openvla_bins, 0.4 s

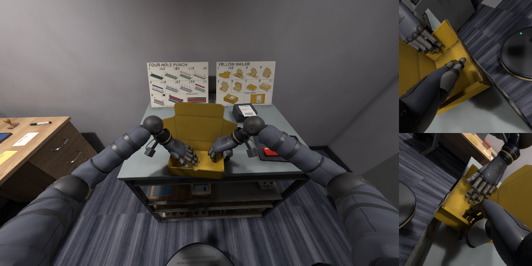R 98 123 609, 5 72 69, -100 -2 10, 32, tips 16 28 123, 21 74 126, 4 75 125, -12 73 122, -27 72 109. L -115 136 630, -23 68 70, -97 -21 -12, 29, tips 56 -104 74, 27 -143 97, 4 -153 102, -17 -145 97, -40 -123 85. Base. Head -2 44. Camera 1410, 0 -72 -69

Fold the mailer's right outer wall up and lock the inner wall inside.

128 128 128 128 128 128 68 128 128 128 128 127 127 128 126 128 128 127 128 128 126 128 131 122 125 131 137 118 31 128 128 128 128 128 128 128 128 128 128 128 128 128 128 128 128 128 128 128 128
